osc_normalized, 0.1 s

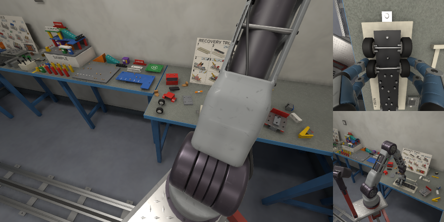R 411 -445 844, 0 1 -100, 51 -86 -1, 83, tips 18 -50 147, 18 49 147, -18 49 147, -18 -50 146. Base. Camera 259 134 1400, 48 -48 -73, -71 -70 0

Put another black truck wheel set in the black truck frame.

[0.000, 0.000, -0.007, 0.000, 0.000, 0.000, -0.08, 0.000, 0.000, 0.000, 0.000, 0.000, 0.000, 0.000, 0.000, 0.000, 0.000, 0.000, 0.000, 0.000, 0.000, 0.000]
